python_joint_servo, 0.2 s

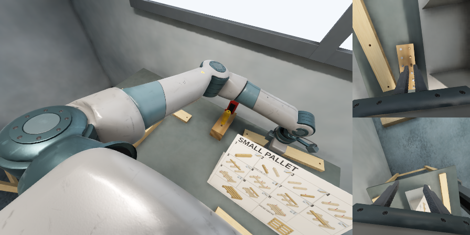R joints 109 90 -108 117 -89 91 -38, 423 -543 278, 0 0 -100, -91 40 0, 76. L joints 77 -3 -102 76 80 -76 -8, 567 -137 84, 0 0 -100, -100 0 0, 15. Torso joints 774. Base. Head 37 54. Camera 113 41 729, 47 36 -81, 61 -80 0
right.servo_j([1.910, 1.565, -1.882, 2.048, -1.561, 1.589, -0.671])
right.gripper.move(0.076)
left.servo_j([1.350, -0.056, -1.776, 1.324, 1.400, -1.330, -0.148])
left.gripper.move(0.015)
torso.move(0.774)
base.move(0.000, 0.000, 0.000)
head.move(0.650, 0.939)

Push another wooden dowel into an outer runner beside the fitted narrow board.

left.servo_j([1.304, -0.070, -1.795, 1.272, 1.368, -1.298, -0.172])
